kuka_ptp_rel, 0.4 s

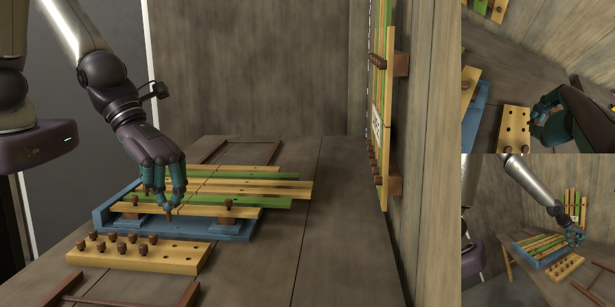R joints 27 34 1 103 8 6 -10, 559 -225 112, 0 0 -100, 91 -41 0, 8, tips 15 34 124, 23 56 125, 6 58 125, -10 42 56, -22 42 51. Torso joints 650. Base. Camera 837 -834 362, -25 93 -26, 97 25 -5

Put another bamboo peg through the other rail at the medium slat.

PTP_REL {A1 -8.00, A2 -0.19, A3 -0.05, A4 0.17, A5 -0.95, A6 0.01, A7 0.96}
GRIP(0.0)
